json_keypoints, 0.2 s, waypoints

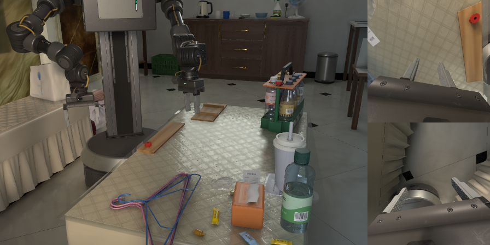R 475 -231 100, 0 0 -100, 0 -100 0, 110. L 673 193 173, 8 5 -100, -94 -34 -9, 48. Base. Camera 1910 -208 584, -90 27 -34, 29 96 -1
{"right": {"points": [474.8, -231.6, 220.4, 474.8, -166.5, 100.4, 474.8, -296.5, 100.3]}, "left": {"points": [664.1, 187.0, 292.3, 641.7, 181.1, 169.8, 705.0, 204.0, 175.8]}, "base": [0.0, 0.0, 0.000]}

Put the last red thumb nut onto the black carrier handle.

{"right": {"points": [474.6, -231.5, 220.5, 474.6, -166.3, 100.6, 474.6, -296.3, 100.4]}, "left": {"points": [653.4, 137.3, 284.3, 631.6, 124.7, 162.2, 690.0, 158.4, 167.0]}}
